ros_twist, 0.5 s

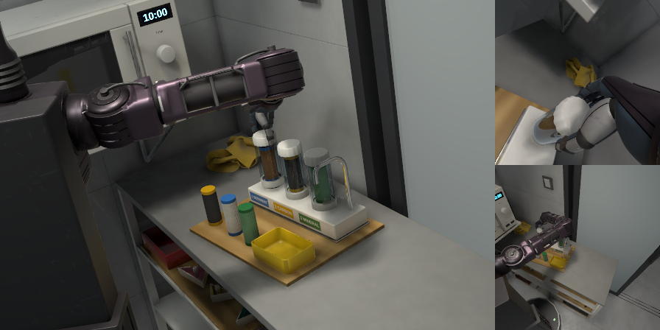R 464 -405 183, -1 -1 -100, 92 39 -1, 63, tips 13 1 105, 18 77 105, 3 77 105, -11 77 102, -23 77 91. Base. Camera -1150 -491 845, 91 8 -41, 0 -98 -18

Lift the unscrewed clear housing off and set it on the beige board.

twist: {linear: {x: 0.001, y: 0.001, z: 0.000}, angular: {x: -0.01, y: 0.00, z: -1.57}}
gripper: {position: 0.063}
thumb: {thumb_x: 0.000, thumb_y: 0.000, thumb_z: 0.000}
index: {index_x: 0.000, index_y: 0.000, index_z: 0.000}
middle: {middle_x: 0.000, middle_y: 0.000, middle_z: 0.000}
ring: {ring_x: 0.000, ring_y: 0.000, ring_z: 0.000}
little: {little_x: 0.000, little_y: 0.000, little_z: 0.000}
cmd_vel: {linear: {x: 0.000, y: 0.000}, angular: {z: 0.000}}
